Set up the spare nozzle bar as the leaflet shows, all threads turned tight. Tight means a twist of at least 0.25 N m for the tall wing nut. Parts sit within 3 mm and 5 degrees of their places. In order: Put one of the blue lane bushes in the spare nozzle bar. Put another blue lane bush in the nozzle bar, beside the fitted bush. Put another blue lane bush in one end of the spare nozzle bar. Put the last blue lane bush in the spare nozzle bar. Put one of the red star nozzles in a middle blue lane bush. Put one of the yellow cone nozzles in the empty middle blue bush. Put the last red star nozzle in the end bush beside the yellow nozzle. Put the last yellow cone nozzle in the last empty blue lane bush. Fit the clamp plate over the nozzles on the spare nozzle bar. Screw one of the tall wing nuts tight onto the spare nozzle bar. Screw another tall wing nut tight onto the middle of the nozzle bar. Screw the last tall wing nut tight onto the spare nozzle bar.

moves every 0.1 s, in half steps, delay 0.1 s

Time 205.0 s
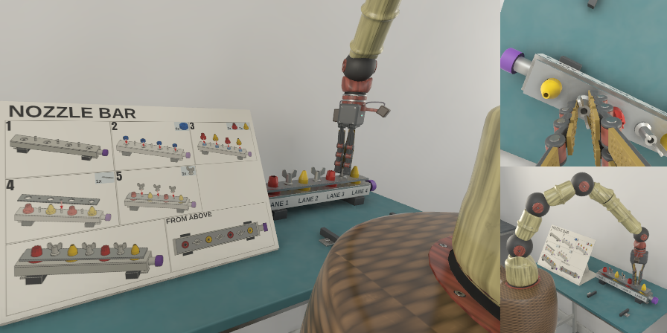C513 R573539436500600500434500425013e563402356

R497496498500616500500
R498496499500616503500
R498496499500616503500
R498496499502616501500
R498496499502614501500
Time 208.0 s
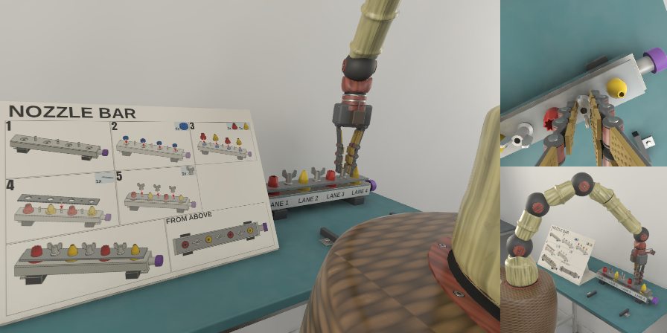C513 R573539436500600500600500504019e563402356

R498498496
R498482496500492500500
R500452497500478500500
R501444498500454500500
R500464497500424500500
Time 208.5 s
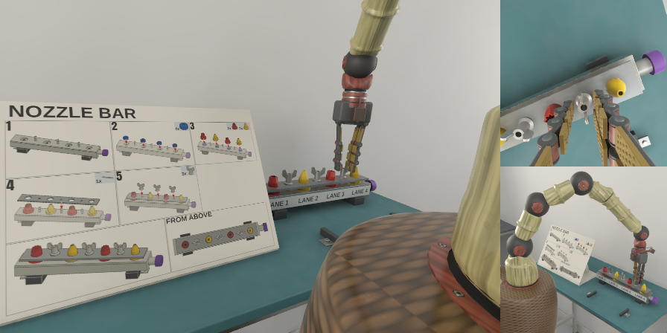C513 R573533436500600500599500515025e563398353

R498492496500404500500
R498498499500396500500
R498498499500396500500
R500496497500396500500
R498496496500396500500
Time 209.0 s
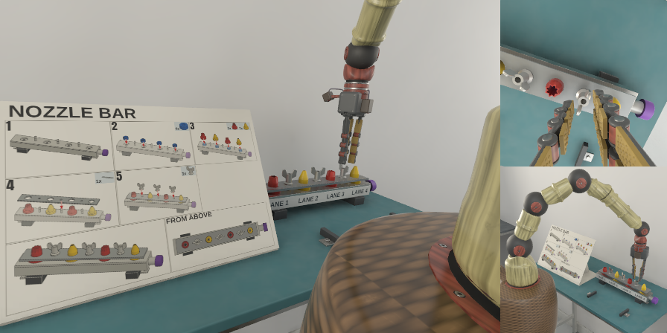C513 R572531436500600500552500585025e563398353

R498496496500394500500
R500496497501394498500
R500496497501396498500
R500496497500396500500
R500496497500396500500
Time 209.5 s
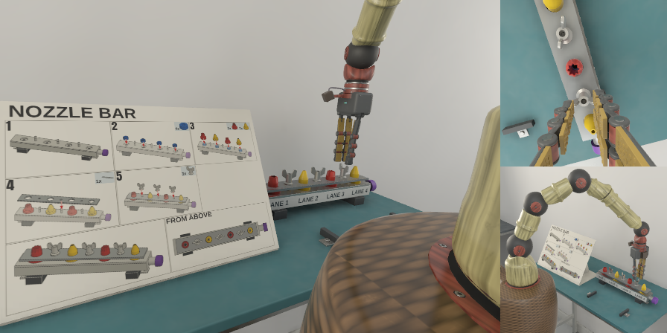C513 R573531436500600500470500596025e563398353

R500498497500396500500
R498498496500396497500
R498496496501394498500
R498496499500394500500
R500496497500396500500
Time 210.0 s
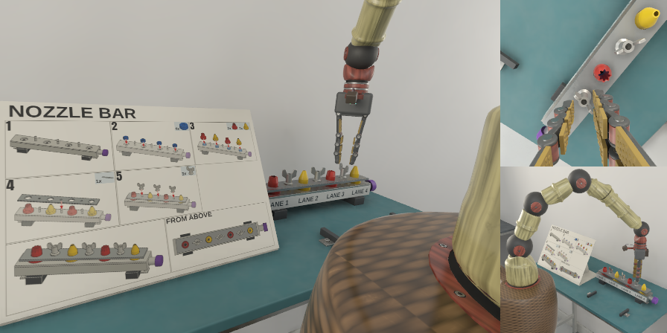C513 R572531436500600500405500532025e562398353

R500496497501396498500
R498506496501418498500
R498524499500458500500
R498536499
R500534497
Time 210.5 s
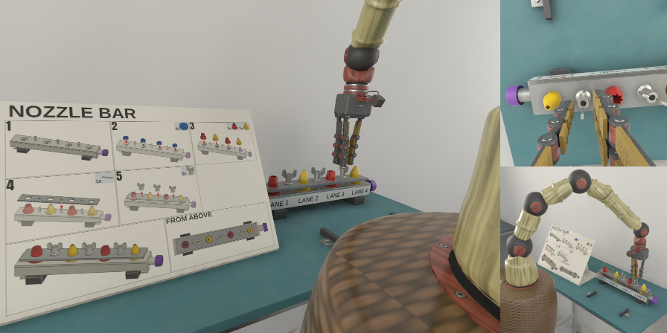C513 R572533436500600500409500459025e563399354

R500518497
R498504496
hold
hold
hold
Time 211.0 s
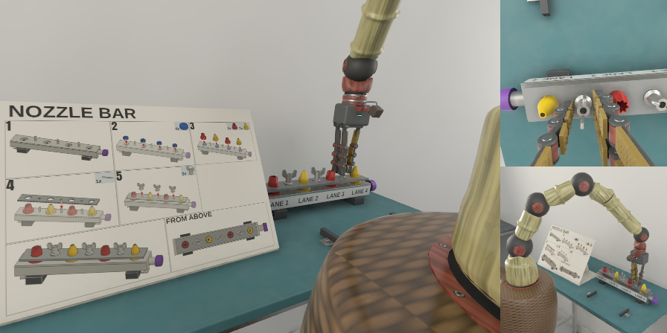C513 R572539436499600500409500459025e563402356

R500498497500502500483
R500496497500508500500
R500496497500518500500
R500496497500530500500
R500496497500558500500
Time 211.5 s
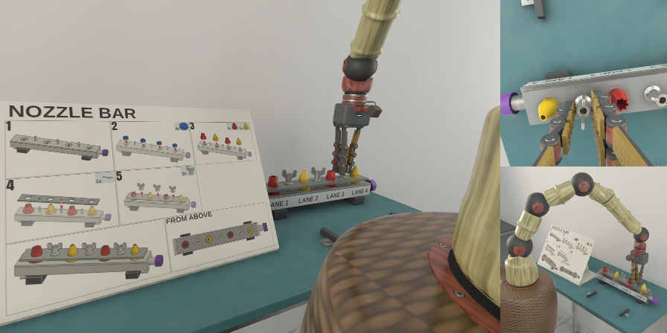C513 R572539436499600500406499467017e563402356

R498496496500588500500
R498496496500602500500
R498496496500604500500
R497496498500604500500
R497496498500606500500
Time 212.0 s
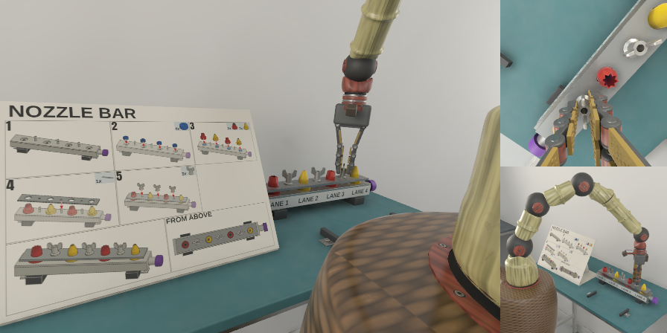C513 R573539436500600500411500545013e563402356

R497496498502606501500
R498496499502604501500
R498496499502604501500
R498496499502604501500
R498496499502606501500
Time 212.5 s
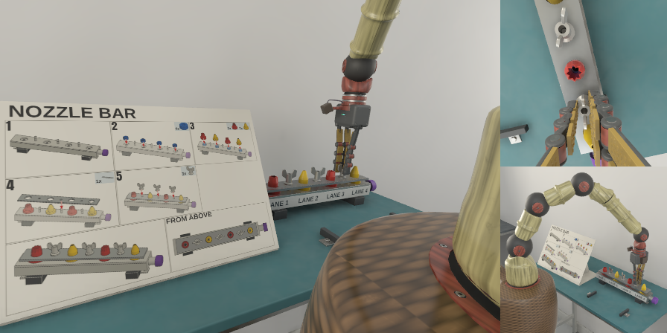C513 R572539436500600500494500600013e563402356

R500496497502606501500
R500496497502604501500
R500496497500604500500
R500496497500604500500
R500496497500606500500
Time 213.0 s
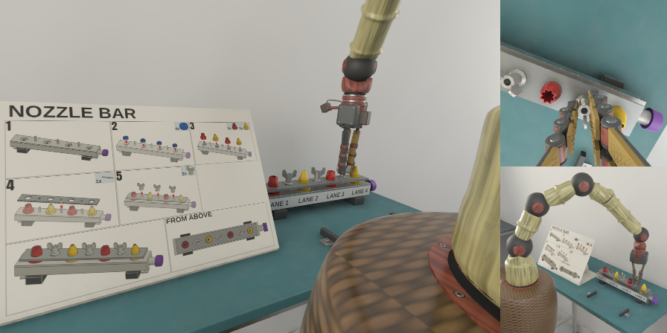C513 R572539436500600500571500571013e563402356

R500496497500606500500
R500496497500598500500
R500496497500562500500
R500496497500524500500
hold
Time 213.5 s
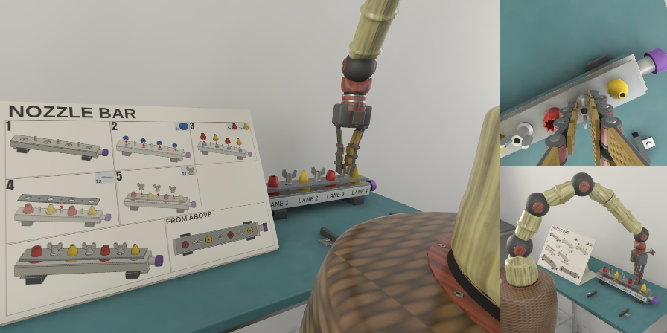C513 R572539436500600500600500503013e563402356

hold
R501496496500500500512
hold
hold
hold
hold
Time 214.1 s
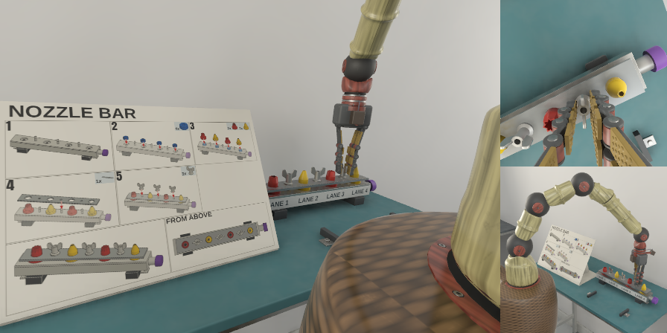C513 R573539436500600500600500502023e563402356

hold
R497492498500496500500
R498466499500484500500
R498442499500468500500
R500450497503436500500
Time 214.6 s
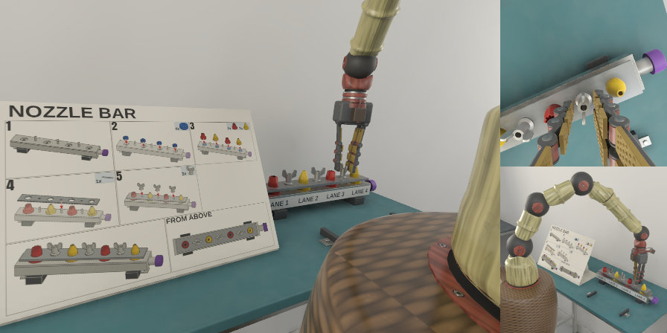C513 R573535436500600500599500510025e563401355

R498480496500408500500
R500498497498396499500
R499498502500394500500
R500498497500392500500
R499496494500392500500
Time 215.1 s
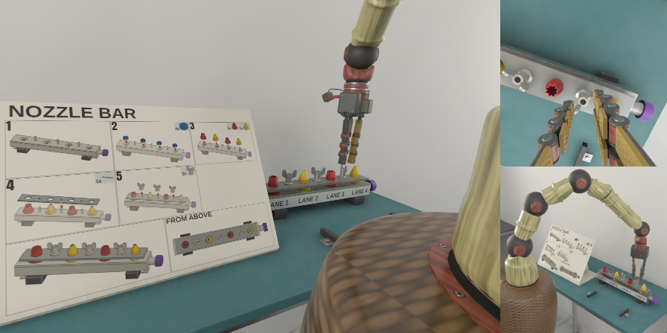C513 R573531436500600500551500586025e563398353

R498496496501392498500
R500496497500392500500
R500496497500392500500
R498496499500392500500
R498496496501392498500
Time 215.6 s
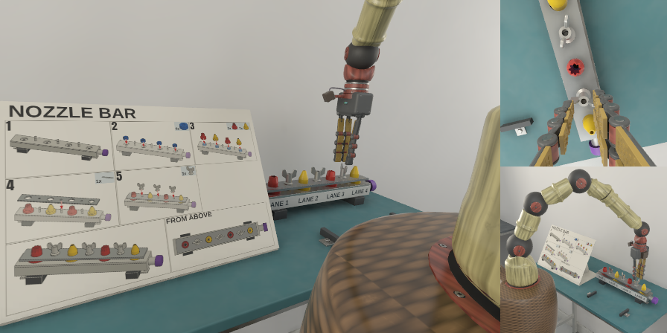C513 R573531436499600500457500590025e563398353

R500496497501392498500
R500496497500392500500
R498496499498392499500
R498496499500392500500
R498496496500392500500
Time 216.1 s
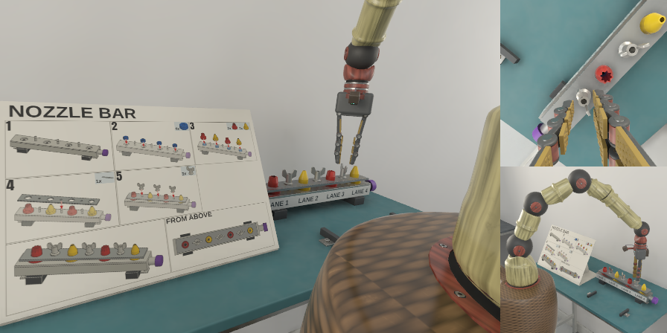C513 R572531436500600500403500524025e563398353

R499496494501392498500
R500496497501392498500
R500496497500392500500
R498496499500392500500
R500498497501392498500
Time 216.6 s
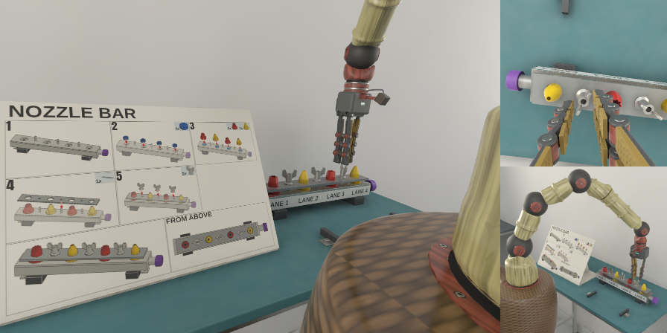C513 R573531436499600500425499433025e563398353

R500498497501394498500
R498496496500394500500
R498494499500392500500
R500496497501392498500
R500498497501392498500
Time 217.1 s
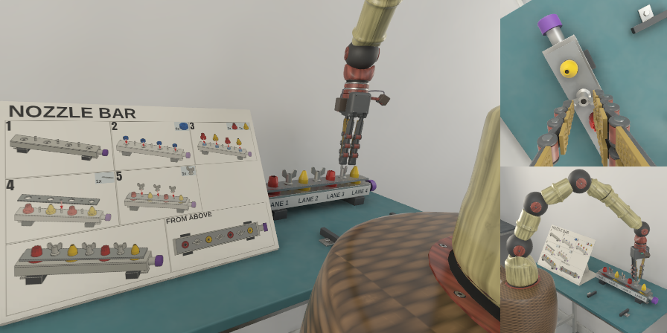C513 R573531436500600500522500403025e563398353

R498496496500392500500
R498496499500392500500
R500496497501392498500
R498500496501400498500
R498514496500436500500
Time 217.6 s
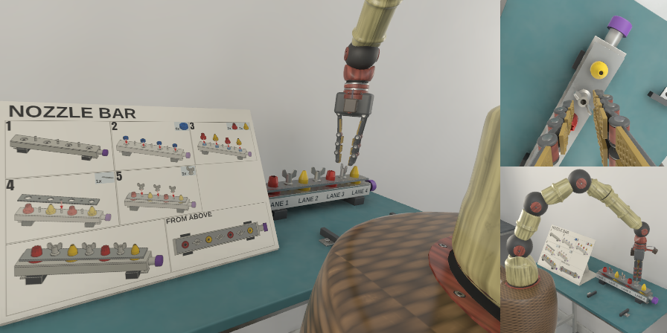C513 R573531436500600500589500454025e563398353

R500532497500474500500
R500536497
R498526499
R497510498
hold
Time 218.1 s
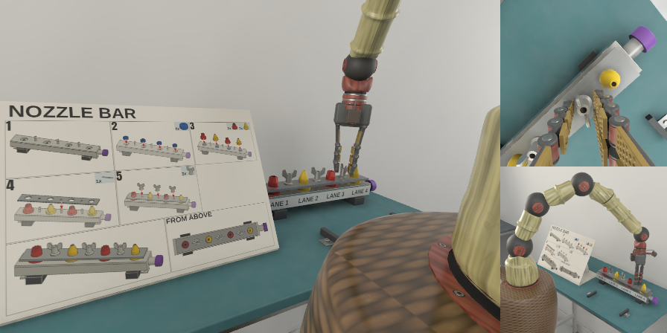C513 R573539436500600500596500473025e563402356

hold
hold
R500498497500504500483
R500498497500508500500
R500496497500516500500
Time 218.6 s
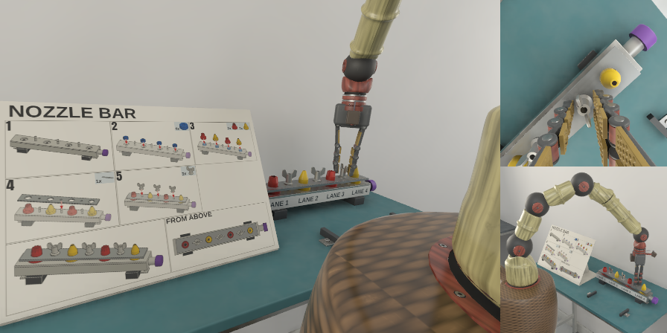C513 R572539436500600500595500470025e563402356

R500496497500530500500
R500496497500562500500
R498496499500592500500
R500496497500608500500
R501496496500612500500
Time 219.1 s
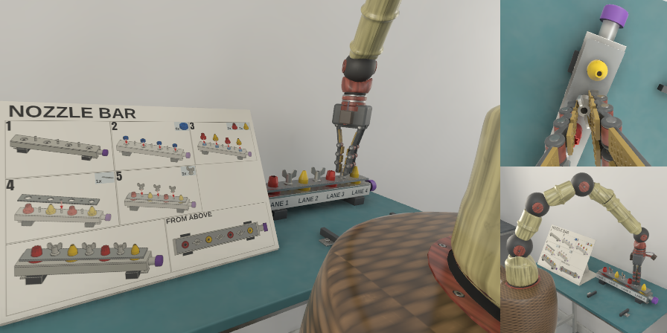C513 R572539436500600500568500427013e563402356

R501496496500612500500
R501496496500610500500
R499496494500610500500
R499496494499612502500
R499496494499612502500
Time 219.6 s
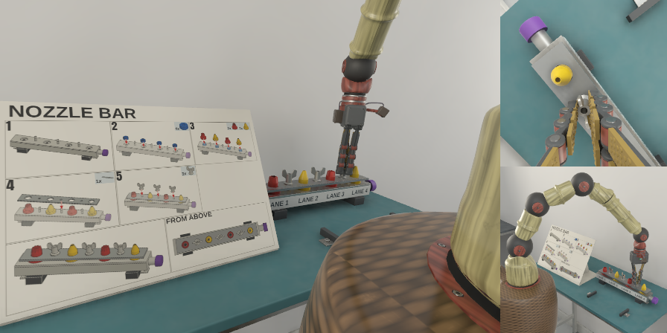C513 R572539436500600501476501403013e563402356

R499496494499610502500
R499496494500610500500
R498496496499612502500
R498496496499612502500
R498496496502610501500
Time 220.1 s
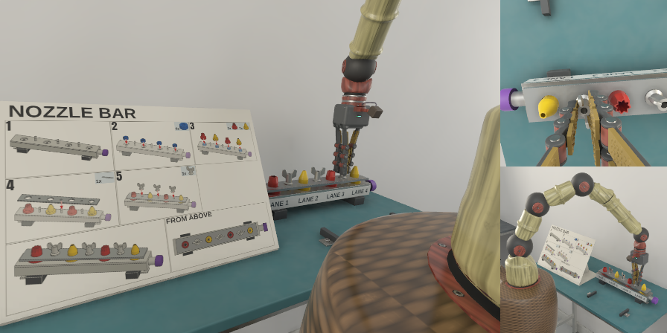C513 R573539436500600500405500469013e563402356

R498496496502610501500
R498496496502612501500
R498496496500612503500
R498496496500610503500
R498496496502610501500
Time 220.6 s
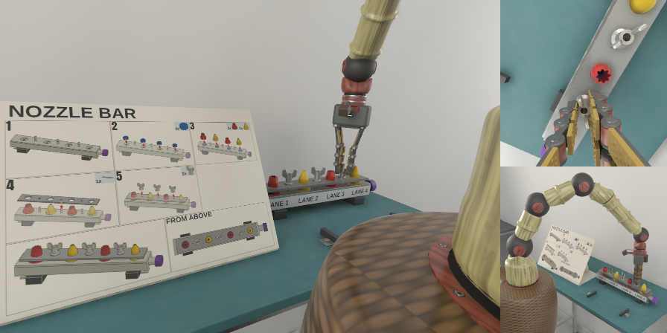C513 R573539436500600500422500563013e563402356

R498496496502612501500
R497496498502612501500
R497496498502610501500
R498496499502610501500
R498496499502604501500
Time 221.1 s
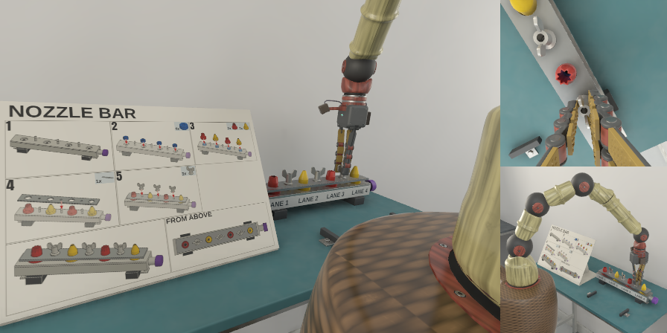C513 R573539436500600500510500599013e563402356

R500496497502568501500
hold
R499496494503508500500
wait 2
R499496494503504500512
hold
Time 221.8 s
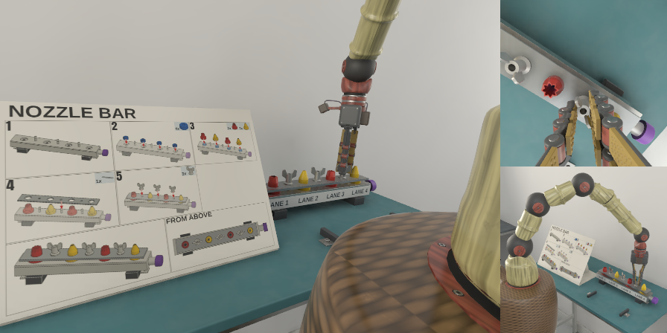C513 R572539437500600499547501588015e563402356

hold
hold
hold
R498498499500500500500
R498492499
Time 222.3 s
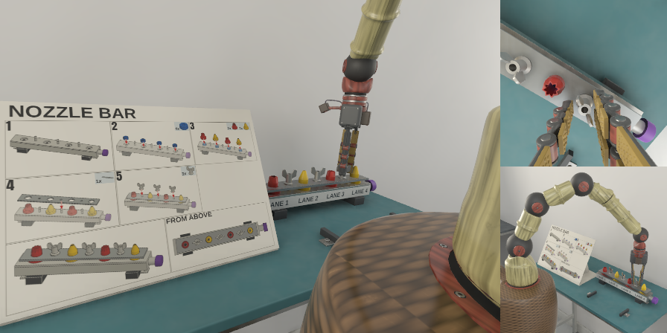C513 R573539436500600500548500588027e563402356

R498466499
R500436497
R500408487
R497396475
R496392463
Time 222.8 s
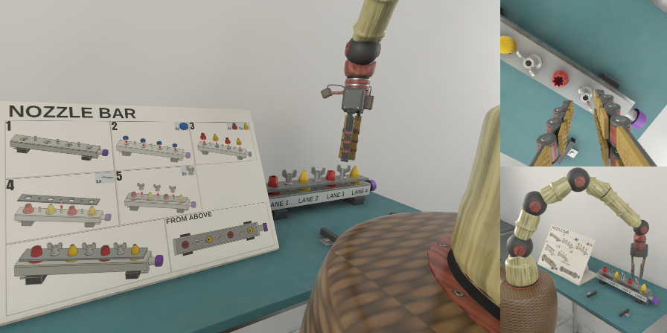C513 R572526435500600501548500588027e562396351

R493402454
R494420457
R495440465
R498466480
hold
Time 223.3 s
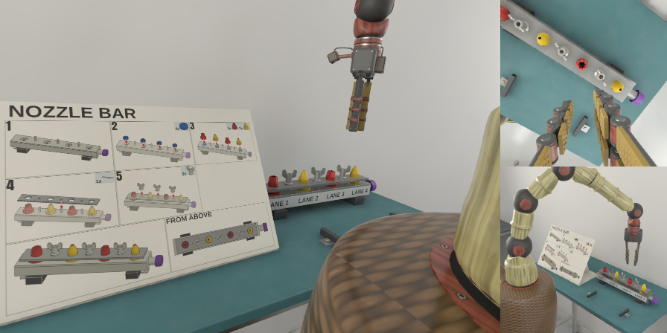C513 R571505425500600501548499588027e561384335

R500498497
hold
hold
hold
hold
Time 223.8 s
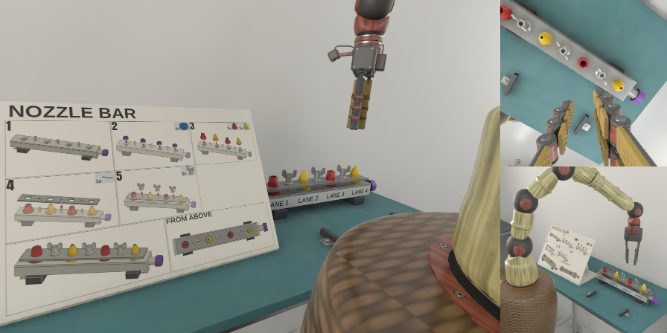C513 R571505425500600500548500588027e560383335

hold
hold
hold
hold
hold
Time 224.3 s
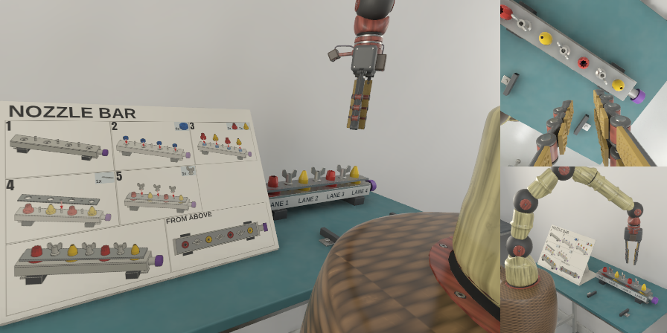C513 R571505425500600500548500588027e560383335

hold
hold
hold
hold
hold
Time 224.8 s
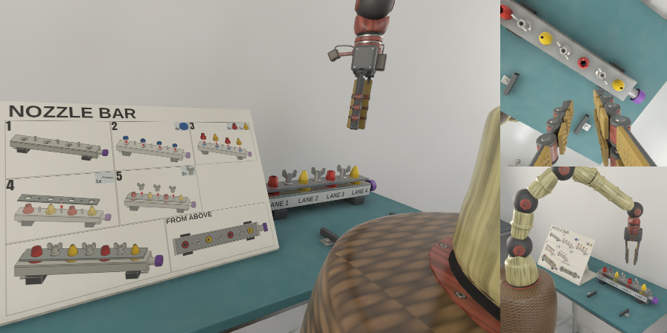C513 R571505425500600500548500588027e560383335

done
